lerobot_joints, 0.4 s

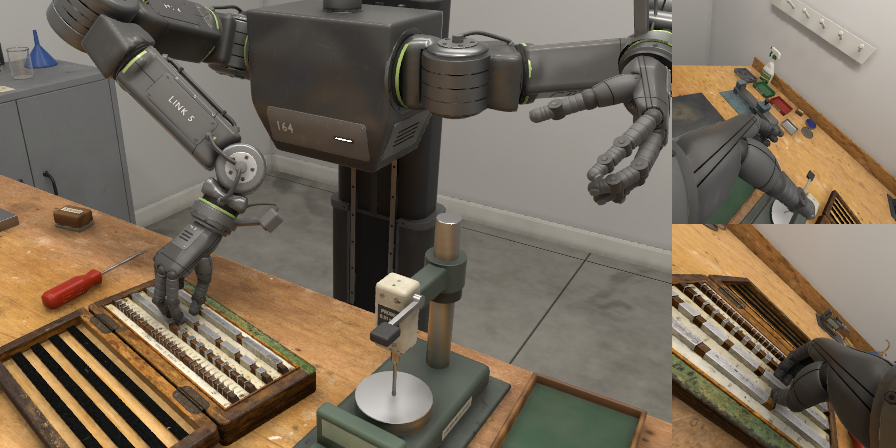R joints 112 1 -128 118 57 -74 138, 438 16 45, 9 -2 -100, 98 -19 9, 10, tips 12 29 104, 20 52 106, 5 51 105, -8 34 55, -18 33 50. L joints 85 126 -63 124 111 -47 82, 363 456 341, 62 -66 -42, -61 -75 27, 81, tips 13 10 103, 18 -89 104, 3 -89 105, -11 -90 102, -24 -88 86. Torso joints 733. Camera 928 602 525, -74 -52 -43, -57 82 0
{"right_j1.pos": 111.6, "right_j2.pos": 0.6, "right_j3.pos": -128.4, "right_j4.pos": 117.6, "right_j5.pos": 56.9, "right_j6.pos": -74.2, "right_j7.pos": 138.1, "right_grip.pos": 13, "right_thumb_x.pos": 12.5, "right_thumb_y.pos": 29.1, "right_thumb_z.pos": 103.9, "right_index_x.pos": 20.2, "right_index_y.pos": 52.2, "right_index_z.pos": 105.6, "right_middle_x.pos": 5.1, "right_middle_y.pos": 51.5, "right_middle_z.pos": 104.9, "right_ring_x.pos": -8.5, "right_ring_y.pos": 33.6, "right_ring_z.pos": 55.5, "right_little_x.pos": -18.1, "right_little_y.pos": 33.2, "right_little_z.pos": 50.2, "left_j1.pos": 84.8, "left_j2.pos": 126.4, "left_j3.pos": -63.1, "left_j4.pos": 123.9, "left_j5.pos": 110.8, "left_j6.pos": -46.9, "left_j7.pos": 81.6, "left_grip.pos": 100, "left_thumb_x.pos": 12.6, "left_thumb_y.pos": 10.3, "left_thumb_z.pos": 103.3, "left_index_x.pos": 17.8, "left_index_y.pos": -89.0, "left_index_z.pos": 104.3, "left_middle_x.pos": 3.3, "left_middle_y.pos": -89.5, "left_middle_z.pos": 105.3, "left_ring_x.pos": -10.6, "left_ring_y.pos": -90.1, "left_ring_z.pos": 102.1, "left_little_x.pos": -23.7, "left_little_y.pos": -87.9, "left_little_z.pos": 85.8, "t1.pos": 732.6}

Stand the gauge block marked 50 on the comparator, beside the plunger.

{"right_j1.pos": 111.3, "right_j2.pos": 0.5, "right_j3.pos": -128.7, "right_j4.pos": 117.4, "right_j5.pos": 56.6, "right_j6.pos": -74.2, "right_j7.pos": 138.3, "right_grip.pos": 0, "right_thumb_x.pos": 12.4, "right_thumb_y.pos": 32.0, "right_thumb_z.pos": 104.9, "right_index_x.pos": 19.8, "right_index_y.pos": 47.2, "right_index_z.pos": 104.9, "right_middle_x.pos": 5.2, "right_middle_y.pos": 49.4, "right_middle_z.pos": 104.9, "right_ring_x.pos": -8.6, "right_ring_y.pos": 33.9, "right_ring_z.pos": 55.3, "right_little_x.pos": -17.9, "right_little_y.pos": 33.2, "right_little_z.pos": 50.3, "left_j1.pos": 84.7, "left_j2.pos": 126.3, "left_j3.pos": -63.0, "left_j4.pos": 123.9, "left_j5.pos": 110.7, "left_j6.pos": -47.0, "left_j7.pos": 81.6, "left_grip.pos": 100, "left_thumb_x.pos": 12.6, "left_thumb_y.pos": 10.3, "left_thumb_z.pos": 103.3, "left_index_x.pos": 17.8, "left_index_y.pos": -89.0, "left_index_z.pos": 104.3, "left_middle_x.pos": 3.3, "left_middle_y.pos": -89.5, "left_middle_z.pos": 105.3, "left_ring_x.pos": -10.6, "left_ring_y.pos": -90.1, "left_ring_z.pos": 102.1, "left_little_x.pos": -23.7, "left_little_y.pos": -87.9, "left_little_z.pos": 85.8, "t1.pos": 732.3}
